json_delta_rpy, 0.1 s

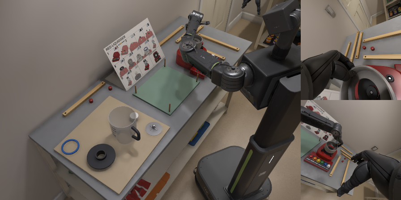R 449 -156 1286, 0 0 -100, 94 35 0, 81, tips 13 -10 103, 18 89 104, 3 90 105, -11 90 102, -24 88 86. L 692 50 1028, -5 2 -100, -96 29 5, 0, tips 13 -33 104, 19 -45 105, 5 -45 105, -9 -36 47, -18 -35 43. Base. Camera -595 872 2051, 62 -25 -74, -39 -92 -1

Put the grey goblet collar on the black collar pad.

{"right": {"position": {"x": -0.1, "y": 0.3, "z": 0.1}}, "left": {"grip": 0.01}}
